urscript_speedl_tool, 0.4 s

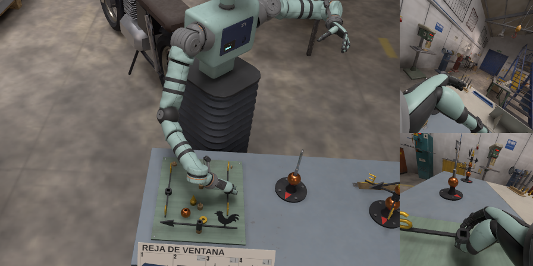R 164 1312 1071, 21 87 45, 91 0 -42, 22, tips 12 22 104, 20 55 105, 6 57 105. L 529 802 1370, -61 31 -73, -76 3 65, 81, tips 13 10 103, 18 -89 104, 3 -89 105. Base. Camera 2124, 3 68 73, 100 -4 0

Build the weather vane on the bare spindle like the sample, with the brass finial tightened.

speedl(in_tool([0.152, 0.107, -0.118, -0.13, 0.02, 0.22]), a=5) # right
rq_move(233) # right
set_thumb([0.003, 0.001, 0.001]) # right
set_index([0.000, 0.000, 0.000]) # right
set_middle([0.000, 0.000, 0.000]) # right
speedl(in_tool([0.000, 0.001, 0.000, 0.00, 0.00, 0.00]), a=5) # left
rq_move(0) # left
set_thumb([0.000, 0.000, 0.000]) # left
set_index([0.000, 0.000, 0.000]) # left
set_middle([0.000, 0.000, 0.000]) # left
set_base([0.000, 0.000, 0.000])
